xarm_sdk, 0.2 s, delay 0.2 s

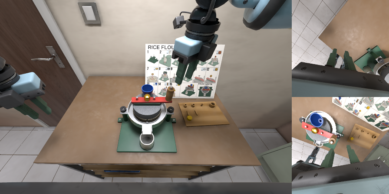R 460 -124 274, 1 1 -100, 60 -80 0, 40. L 372 335 202, 0 0 -100, 52 -86 0, 24. Base. Head 0 47. Camera 182 1 478, 68 0 -73, 0 -100 0
right.set_servo_cartesian([460.0, -123.6, 274.3, -179.9, -0.6, 37.1])
right.set_gripper_position(311)
left.set_servo_cartesian([372.3, 335.2, 201.8, -179.8, -0.2, 31.1])
left.set_gripper_position(187)
base.move(0.0, 0.0, 0.0)
head.move(0.0, 46.9)

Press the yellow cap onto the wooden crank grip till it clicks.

right.set_servo_cartesian([463.8, -208.1, 236.6, -180.5, -0.3, 15.6])
left.set_servo_cartesian([372.3, 334.6, 201.8, -179.8, -0.2, 31.1])
base.move(-0.1, -0.2, 0.0)
head.move(-0.1, 46.8)
